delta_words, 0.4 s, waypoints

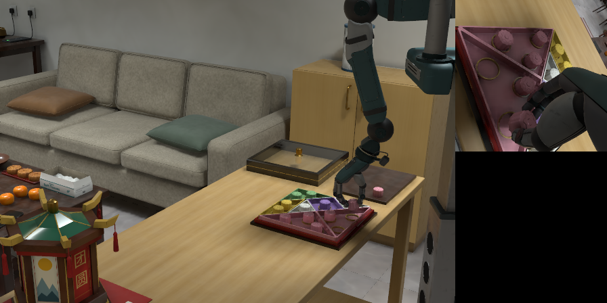R 388 764 1741, 24 97 3, -97 23 11, 25, tips 16 27 125, 21 66 125, 4 67 126. Base. Camera 834, 0 33 94, 100 -1 0

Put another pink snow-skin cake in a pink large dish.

R down 28 away 2 close 1t500500500i500500500m500499500 B500500500
